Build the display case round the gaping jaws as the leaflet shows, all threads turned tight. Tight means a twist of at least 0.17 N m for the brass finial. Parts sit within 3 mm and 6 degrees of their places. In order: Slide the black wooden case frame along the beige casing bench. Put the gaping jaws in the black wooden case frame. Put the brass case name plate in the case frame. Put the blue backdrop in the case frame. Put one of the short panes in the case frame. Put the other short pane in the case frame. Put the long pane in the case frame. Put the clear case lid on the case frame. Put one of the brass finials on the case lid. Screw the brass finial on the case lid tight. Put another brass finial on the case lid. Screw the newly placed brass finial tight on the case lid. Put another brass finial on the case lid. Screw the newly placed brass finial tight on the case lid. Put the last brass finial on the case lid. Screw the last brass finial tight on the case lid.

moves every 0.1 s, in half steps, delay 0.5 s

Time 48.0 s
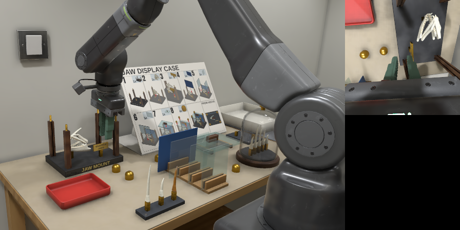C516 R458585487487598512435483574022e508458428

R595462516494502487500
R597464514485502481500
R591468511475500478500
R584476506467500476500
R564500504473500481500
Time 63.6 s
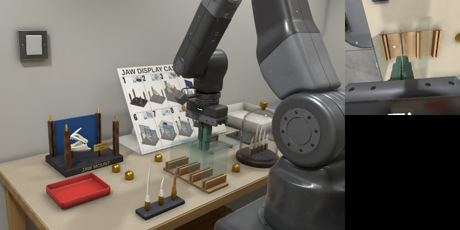C516 R525587471500600500434500575002e534446429

R493408503513510506500
R481398503520518513500
R464400508525526518500
R439414512525534522500
R417432513518540525500
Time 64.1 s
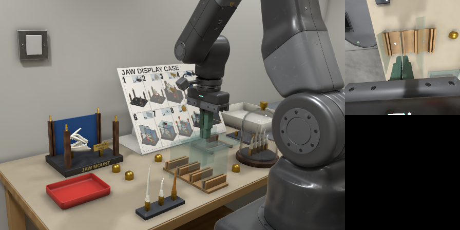C516 R525574472499600502436498577002e542440418

R401456512508544526500
R395474511498546526500
R391486510490546523500
R391490510488544522500
R391490510489544520500
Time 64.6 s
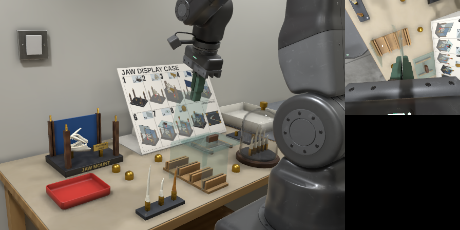C516 R512549474486596524461472588002e554434398

R393490509487546520500
R393490509485546520500
R393490509485544518500
R395490509482544511500
R397492507477546504500
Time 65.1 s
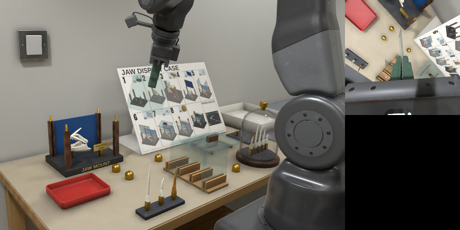C516 R485545477478594526503474597002e546436402

R400492506473544493500
R400492504470540485500
R402492504473534479500
R408496503477526478500
R426512504485518483500
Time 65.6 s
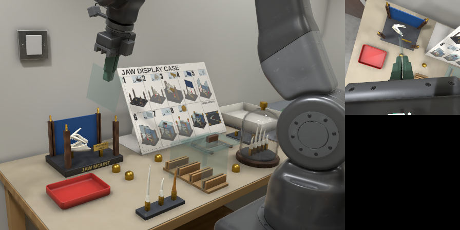C516 R455542479476595521546492588002e530441409

R447528503491510490500
R473538502496504497500
R492538501
R502522500
R502504500500500500500
